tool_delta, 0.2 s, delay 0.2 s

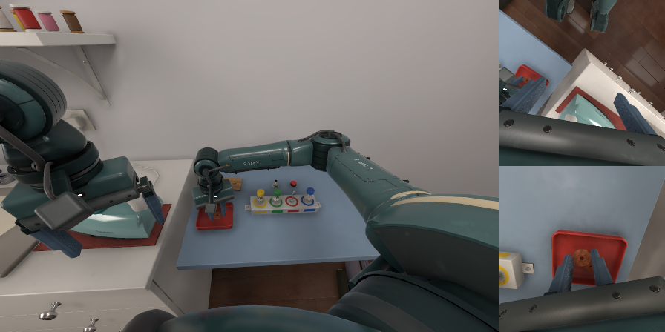R -105 456 339, 0 100 0, -93 0 -38, 29. L -215 252 154, 0 100 0, -88 0 -48, 110. Base. Camera 499, 0 61 80, 100 0 0

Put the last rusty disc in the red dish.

R501501524500500500492 B500500500
